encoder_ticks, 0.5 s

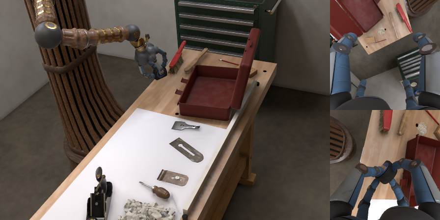R joints 55 80 -117 120 61 -48 102, 582 -119 136, 20 37 -91, 89 -46 0, 25, tips 0 -21 177, 42 0 178, 0 24 178, -38 0 178. L joints -35 107 88 75 -105 -96 -24, 796 267 539, 1 -1 -100, -95 -30 0, 195, tips 0 110 179, 110 0 179, 0 -110 179, -110 0 179. Torso joints 537. Camera 1497 -1628 1215, -41 68 -61, 89 45 -9
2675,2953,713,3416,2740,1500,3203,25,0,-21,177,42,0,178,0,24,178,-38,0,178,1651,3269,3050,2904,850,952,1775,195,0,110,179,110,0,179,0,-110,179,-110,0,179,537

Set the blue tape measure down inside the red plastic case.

2677,2969,733,3431,2763,1489,3202,10,0,6,159,0,0,155,1,-15,150,4,0,153,1651,3269,3050,2904,850,953,1775,195,0,110,179,110,0,179,0,-110,179,-110,0,179,537
